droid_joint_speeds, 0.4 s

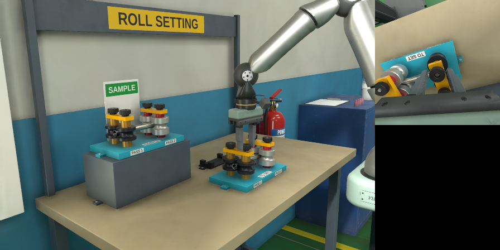R joints 91 18 34 117 -14 49 -127, 237 -379 985, -1 0 -100, 98 -21 -1, 42. Torso joints 518. Base. Camera 1135 193 1272, -72 -66 -20, -67 74 -3

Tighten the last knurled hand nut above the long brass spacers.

[0.00, 0.00, 0.00, 0.00, 0.00, 0.00, -0.01, 0.98, 0.000, 0.000, 0.000, 0.000]
